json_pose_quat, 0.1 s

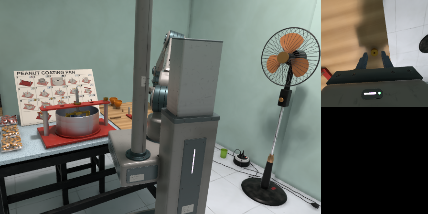R 624 -174 49, 0 0 -100, 8 -100 0, 41. Base. Camera -785 360 489, 89 -36 -29, -35 -93 7
{"arm": {"position": [0.624, -0.174, 0.049], "rotation": [0.001, 0.999, 0.041, 0.001], "gripper": 0.041}, "base": [0.000, 0.000, 0.000]}

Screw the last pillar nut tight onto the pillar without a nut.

{"arm": {"position": [0.624, -0.174, 0.046]}}
